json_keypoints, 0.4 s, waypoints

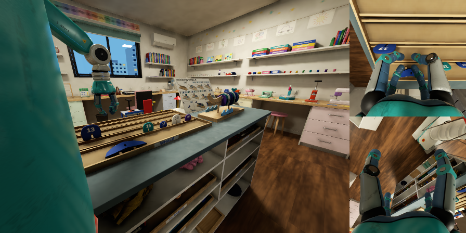R 370 -196 1179, 0 0 -100, 0 100 0, 126, tips 0 -73 123, 72 0 123, 0 72 123, -72 0 123. L 207 623 962, 0 -1 -100, 70 71 0, 26, tips 0 19 123, 19 0 124, 0 -20 123, -19 0 123. Base. Head 52 17. Camera 134 73 1089, 59 75 -30, 78 -62 0
{"right": {"points": [370.7, -196.1, 1299.2, 370.5, -269.0, 1179.1, 370.4, -122.9, 1179.3], "thumb": [0.0, -72.6, 123.2], "index": [72.4, 0.0, 123.3], "middle": [0.0, 72.4, 123.3], "ring": [-72.4, 0.0, 123.3]}, "left": {"points": [206.8, 624.0, 1082.1, 223.4, 639.5, 962.0, 191.3, 607.1, 962.1], "thumb": [0.0, 19.4, 123.0], "index": [18.8, 0.0, 123.5], "middle": [0.0, -19.6, 123.3], "ring": [-19.1, 0.0, 122.9]}, "base": [0.0, 0.0, 0.000], "head": [0.902, 0.302]}

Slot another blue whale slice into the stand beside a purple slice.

{"right": {"points": [370.8, -196.1, 1299.2, 370.6, -269.0, 1179.1, 370.6, -122.9, 1179.3]}, "left": {"points": [207.1, 624.0, 1082.0, 223.7, 639.6, 962.0, 191.3, 606.9, 962.1], "thumb": [0.0, 19.5, 123.0], "index": [18.7, 0.0, 123.5], "middle": [0.0, -19.6, 123.1], "ring": [-19.4, 0.0, 122.7]}, "base": [-55.8, 0.0, 0.000]}
